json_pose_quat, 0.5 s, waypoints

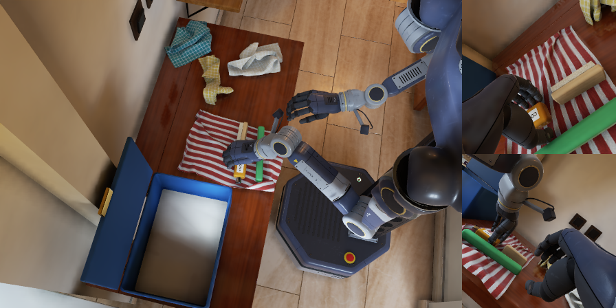R 310 -75 99, 61 19 -77, 73 23 64, 44, tips 15 18 124, 21 76 125, 4 76 125, -13 77 122, -28 79 109. L 451 62 20, 0 0 -100, -100 -7 0, 49, tips 15 -15 124, 21 -79 125, 4 -79 125, -13 -80 122, -28 -81 109. Base. Camera 402 538 1233, 7 -37 -93, -97 -23 2
{"right": {"position": [0.310, -0.075, 0.099], "rotation": [0.202, 0.554, 0.759, 0.275], "gripper": 0.044, "thumb": [0.015, 0.018, 0.124], "index": [0.021, 0.076, 0.125], "middle": [0.004, 0.076, 0.125], "ring": [-0.013, 0.077, 0.122], "little": [-0.028, 0.079, 0.109]}, "left": {"position": [0.451, 0.062, 0.020], "rotation": [0.000, 0.732, -0.682, -0.001], "gripper": 0.049, "thumb": [0.015, -0.015, 0.124], "index": [0.021, -0.079, 0.125], "middle": [0.004, -0.079, 0.125], "ring": [-0.013, -0.080, 0.122], "little": [-0.028, -0.081, 0.109]}, "base": [0.000, 0.000, 0.000]}

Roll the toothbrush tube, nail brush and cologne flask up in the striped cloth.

{"right": {"thumb": [0.015, 0.017, 0.124], "little": [-0.027, 0.079, 0.109]}, "left": {"position": [0.449, 0.087, 0.020], "gripper": 0.050, "thumb": [0.015, -0.014, 0.124], "little": [-0.028, -0.082, 0.109]}}
